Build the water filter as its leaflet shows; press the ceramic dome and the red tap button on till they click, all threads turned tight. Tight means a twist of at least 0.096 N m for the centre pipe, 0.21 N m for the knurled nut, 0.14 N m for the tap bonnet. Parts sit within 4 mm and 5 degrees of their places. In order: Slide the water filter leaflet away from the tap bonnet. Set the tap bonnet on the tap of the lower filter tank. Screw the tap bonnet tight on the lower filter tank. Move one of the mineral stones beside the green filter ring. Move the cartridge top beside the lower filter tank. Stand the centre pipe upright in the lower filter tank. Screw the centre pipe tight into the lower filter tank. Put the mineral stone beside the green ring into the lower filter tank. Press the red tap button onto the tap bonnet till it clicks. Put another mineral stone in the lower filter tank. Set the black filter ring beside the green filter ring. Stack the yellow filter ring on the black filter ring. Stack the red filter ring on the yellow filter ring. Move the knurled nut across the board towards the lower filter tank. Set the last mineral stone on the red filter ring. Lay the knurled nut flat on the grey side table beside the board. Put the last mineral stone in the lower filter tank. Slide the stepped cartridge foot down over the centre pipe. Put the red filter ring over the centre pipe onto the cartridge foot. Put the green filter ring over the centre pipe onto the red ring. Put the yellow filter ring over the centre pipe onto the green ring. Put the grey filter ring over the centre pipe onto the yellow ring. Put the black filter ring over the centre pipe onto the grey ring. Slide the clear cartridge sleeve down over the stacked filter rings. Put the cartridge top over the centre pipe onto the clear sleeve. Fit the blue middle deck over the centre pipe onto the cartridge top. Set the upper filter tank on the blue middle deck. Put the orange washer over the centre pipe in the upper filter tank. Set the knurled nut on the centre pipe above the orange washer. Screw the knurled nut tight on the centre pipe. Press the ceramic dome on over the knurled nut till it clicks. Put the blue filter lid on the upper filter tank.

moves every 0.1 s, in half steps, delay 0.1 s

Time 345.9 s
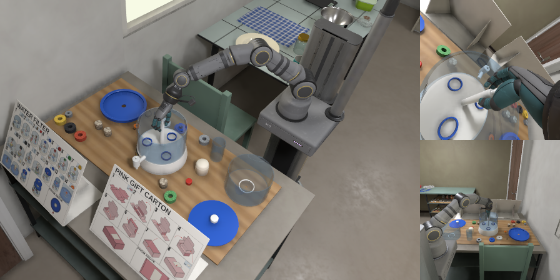C549 R479786506501600502436502423025t513520604i520558606m505558605e565715546

R501498506496438500500
R503500506498466500500
hold
hold
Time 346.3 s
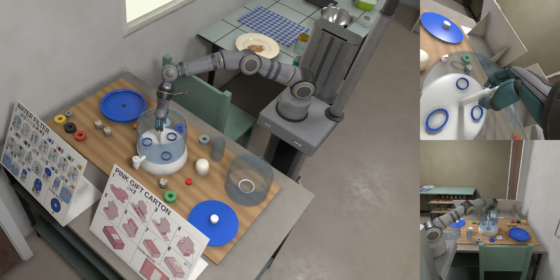C549 R478785507500600500474500404025t513520604i520558606m505558605e559729548

hold
hold
Rt500503500i500496500m500498500
Rt500505500i500494500m500496500
Rt500505500i500494500m500496500
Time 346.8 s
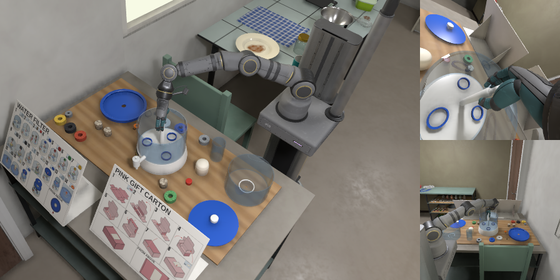C549 R479785507500600500475500403024t513521604i520557606m505558605e559730548

Rt500504500i500494500m500496500
Rt500504500i500494500m500496500
Rt500499500m500496500
Ri499499499m500496500
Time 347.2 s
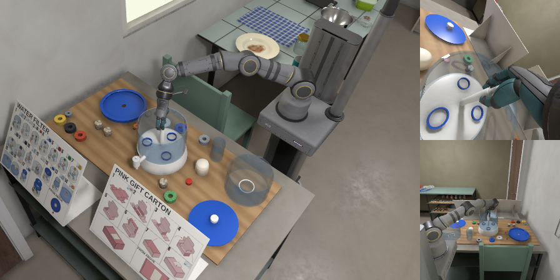C549 R479785507500600500475500403014t513525605i520551606m505553605e559730548

Ri499500499m500495500
Rt501506499i499495499m500499500
Rt501513497i499492498m500498498
R500500500500504500500t501514496i499491497m500497497
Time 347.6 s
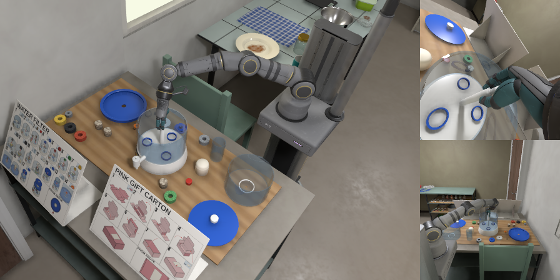C549 R479785507500600500475500403013t513524605i520550606m505550606e559730548

R498500498500526500500m500495497
R498500498500554500500
R500500498500586500500i498492498e545400493
R500500500500608500500t502513496
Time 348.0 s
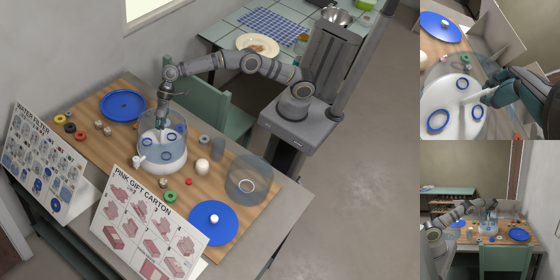C549 R479786507500600500465500406011t512526604i521548605m506550604e560726549

R500502502502624500500t502514496
R500502502502630500500t503516495
R500502502500634500500t503517495i498492497m499494498
R500502504500634502500i498491496
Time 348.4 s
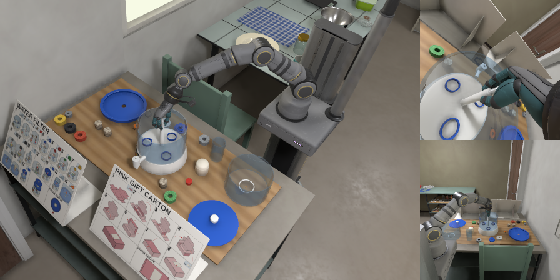C549 R479786507501600501418502443010t511526604i521548606m506550604e569711541

R498502504500634502500t504516495m499492497
R498498502502634504500
R498498500502634504500
R498496500504632504500
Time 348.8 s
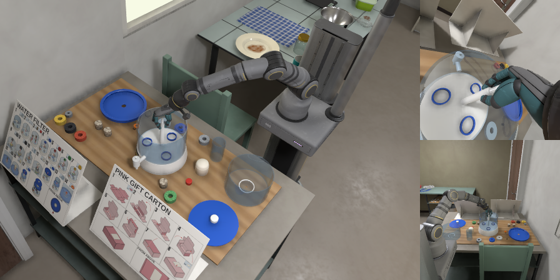C549 R479786507502600499401502510009t512527604i522548606m505550605e577712519

R498498498504616504500
R500498498504596502500
R500498500504562502500
R502498500502534500500
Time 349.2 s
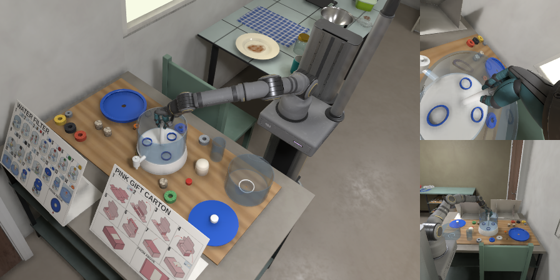C549 R478786507500600499426501568009t512526604i521547605m504549605e575726508

R502498500502514500500
hold
Rt504515495i497492497m500495497
Rt504512497i497493498m501496498
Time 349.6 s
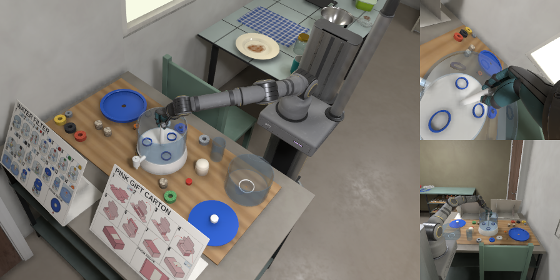C549 R478786507500600500437500578009t511526604i521547605m504549605e573731509

hold
hold
Ri498491497
R500498502
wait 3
R500498500500498500500t502506498i499496498m500498499
Rt499500500i499500500m499500500
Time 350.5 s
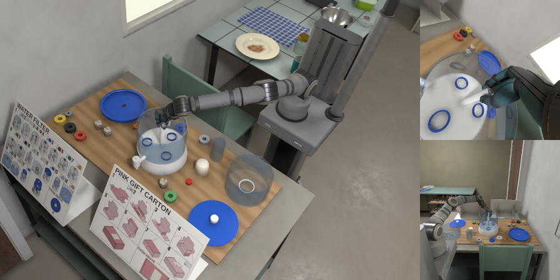C549 R479786507500600500437500578010t512526605i521548606m506550605e573731509

Rt500499500i500501500m500501500
R500498500500494500500t500499500i500502500m500502500
R500500500500476500500t500498500i500502500m501502500
R500500500500450500500t500498500i500503500m500503500
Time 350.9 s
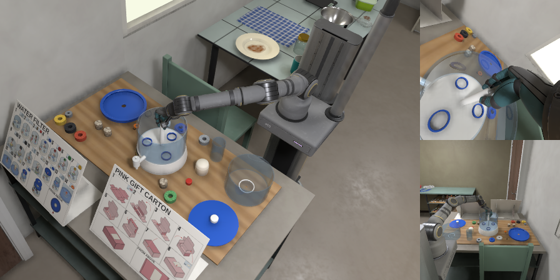C549 R479785507500600500436500577014t512524605i521550606m505551605e573730509

R500500502500418500500t501494500i499509500m500507500
R500500500500392500500t501496500i499507499m500505500
R502502502500378500500t501499500
R502502500500370500500m500501500
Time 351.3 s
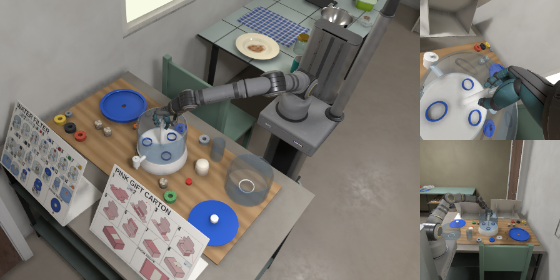C549 R478786508501600500410501543025t513519605i520558606m506557605e577721509

R502500498500368500500
R500496496498366502500
R498490496498366502500
R496486498496366504500i500499500
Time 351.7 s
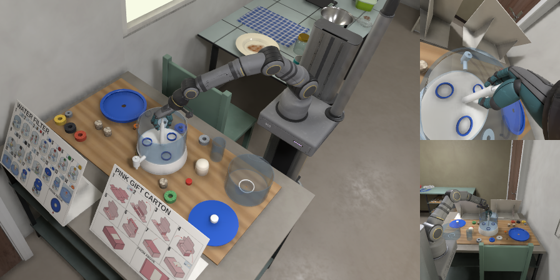C549 R479788507503600501403503475025t513521605i520559605m506558605e574709527

R496486498494366503500
R496490500494368503500
R496492502494384501500
R496496504494404501500
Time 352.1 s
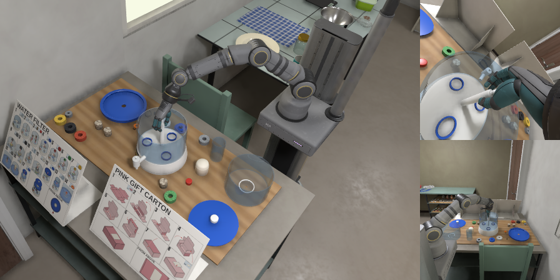C549 R479786506500600502443502418025t513521605i520558605m506558605e565715546

R499500506496438500500
hold
hold
hold
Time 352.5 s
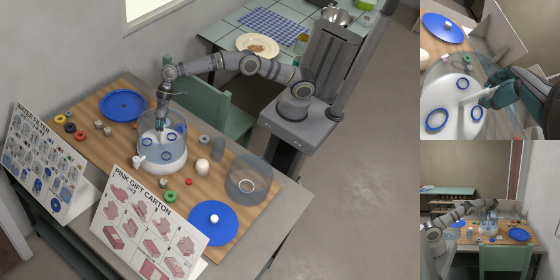C549 R478786507500600500474500403025t513521605i520558605m506558605e559729548

hold
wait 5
Rt500506500i500495500m500495500
hold
Rt500506500i500495500m500495500
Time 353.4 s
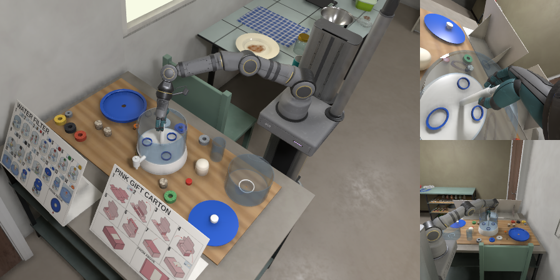C549 R479786507500600500475500403023t513522605i520557605m506557605e559730548

Rt500502500i500495500m500495500
R500500498t500501499i500495500m500495500
Ri500494500m500495500
Rt500506498i499498499m500499499
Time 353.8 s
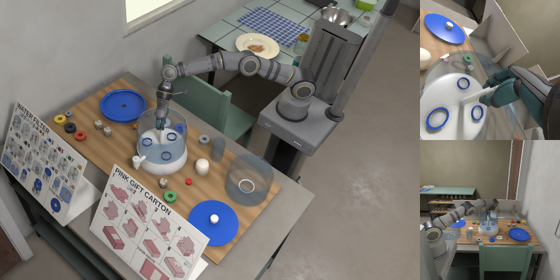C549 R478786507500600500475500403014t513525605i521551606m506551606e559730548

Rt501514497i499497498m499497498
Rt502519494i498495497m499495497
Rt502519494i498493497m499494497
R500498498500512500500t501518494
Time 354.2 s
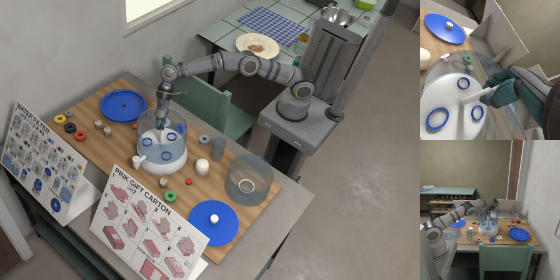C549 R479786507500600500475500403011t513526605i520550605m505550605e558730548

R500498498500536500500m500494497
R500498498500568500500
R500500498500598500500
R500500498502618500500
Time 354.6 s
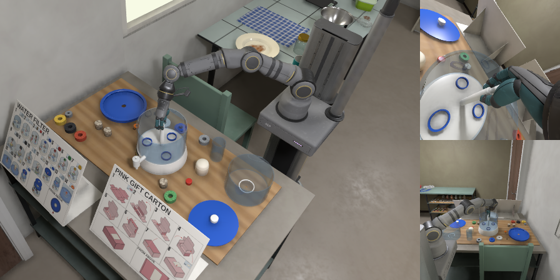C549 R479786507500600500461500408010t513527605i520550605m505549605e561724549

R500502500502630500500
R500502500500634500500
R500502502500634502500
R498502502498634502500
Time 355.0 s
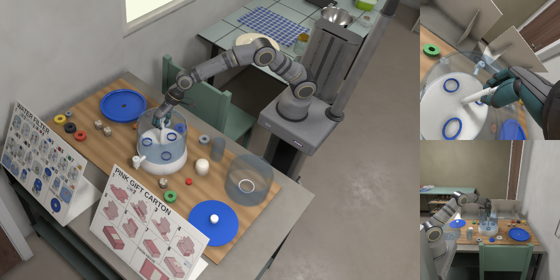C549 R479786507502600501414502450010t511527604i520550605m505550605e570710540

R498500502500634502500
R498498502500636504500e537576353
R498498500502636504500
R498496500504626504500
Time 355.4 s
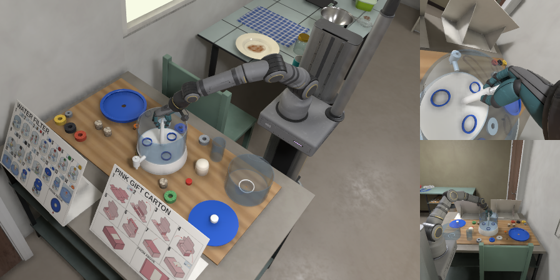C549 R479786507503600499400503509010t512528604i520551605m505551605e577713517

R498498500504608504500
R500498500504580504500
R500500502502548502500
R500500502502524502500t504517494i499492498m500493497
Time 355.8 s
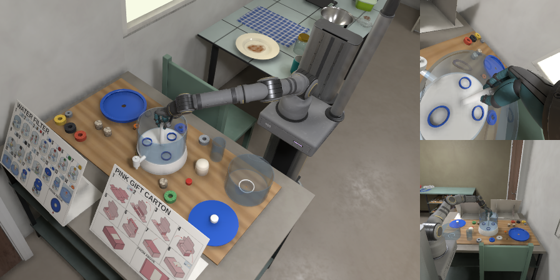C549 R479786507501600499430501571010t511527604i520550605m505550605e575728508

hold
hold
hold
hold
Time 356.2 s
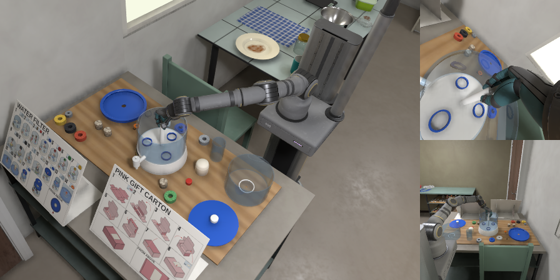C549 R479786507500600500437500578010t512527604i520550605m505550605e573731508

Rt502509498i499496499m500496499
R500500500500498498500t500501500i499500500m500499500
Rt500499500i500501500m500501500
R500500500500494500500t500499500i500502500m500502500
R500500500500474500500t500498500i500502500m500503500
R500500498500448500500t500498500i500503500m500503500
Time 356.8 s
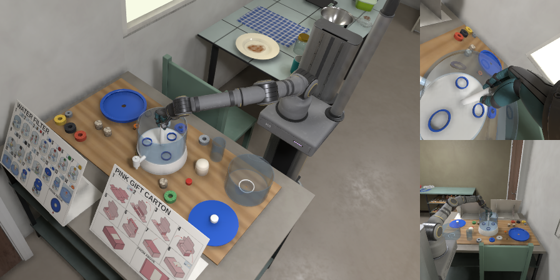C549 R479786507500600500437500577014t511525605i520551606m505552605e573731508

R500500498500418500500t501495500i500506500m500505500
R502500500498394500500
R502500500498378500500t501498500m500503500
R502500500498370500500
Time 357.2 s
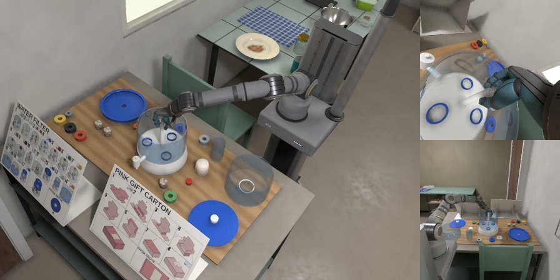C549 R478786507501600500414501551023t512521605i520557606m506557605e577721509

R502498498500366502500
R500494498500366504500
R498490496498366504500
R496486498496366504500
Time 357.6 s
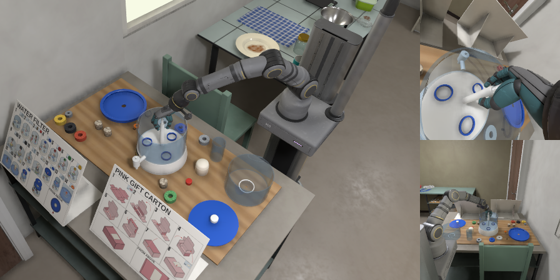C549 R479788507503600501401503483025t512521605i520558606m506558605e574709527

R494486499496366502500
R494488501494368503500
R494492503494384501500
R497496506496406500500
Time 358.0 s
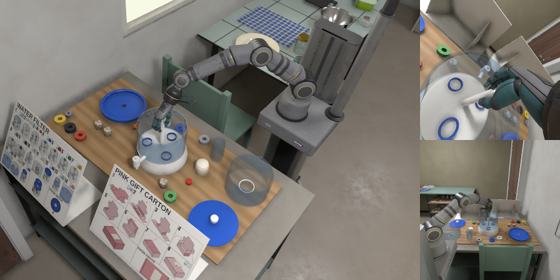C549 R479786506500600502437502423025t512521605i520558606m506558605e565715546

R499498506496438500500
hold
hold
R502500502
